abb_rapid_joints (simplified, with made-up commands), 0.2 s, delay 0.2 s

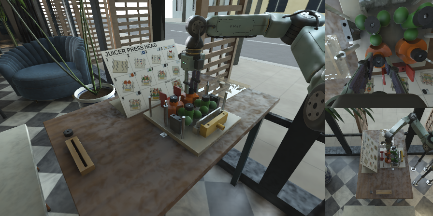R joints 62 109 -83 111 -70 90 58, 672 -32 112, 0 0 -100, 15 99 0, 29. Torso joints 611. Base. Camera 273 478 422, 64 -55 -54, -66 -75 -1
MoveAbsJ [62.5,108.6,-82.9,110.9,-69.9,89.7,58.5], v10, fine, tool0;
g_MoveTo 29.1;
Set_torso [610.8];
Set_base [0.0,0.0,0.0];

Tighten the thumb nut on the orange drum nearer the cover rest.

MoveAbsJ [62.4,109.1,-83.1,110.7,-69.7,89.9,109.3], v10, fine, tool0;
g_MoveTo 20.1;
